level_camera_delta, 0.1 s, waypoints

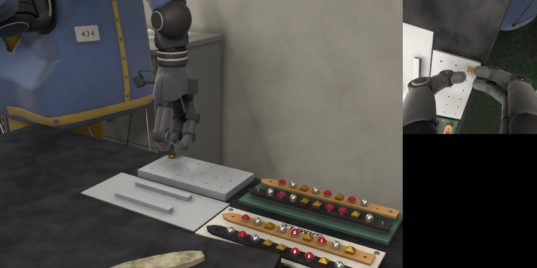R -55 363 958, 1 100 0, 35 0 94, 13, tips 0 -19 159, 15 17 160, -15 17 160. Base. Camera 396, 0 32 95, 100 0 0

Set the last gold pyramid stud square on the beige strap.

R501503500500500500501t500499500i500501501m500500500 B500500500
